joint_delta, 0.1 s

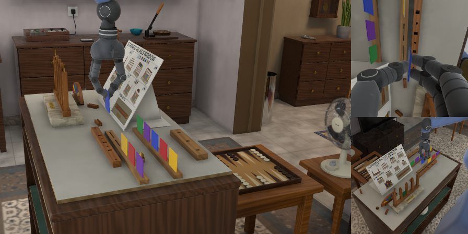R joints 124 53 -126 116 -76 15 -33, 667 -374 197, -3 0 -100, -100 -1 3, 0, tips 0 -11 177, 15 11 178, -15 10 178. Torso joints 686. Base. Camera 348 -1749 610, 36 87 -34, 93 -37 4

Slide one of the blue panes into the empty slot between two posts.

R510472524531496524558500t500508496i500494498m500493497 B500500500
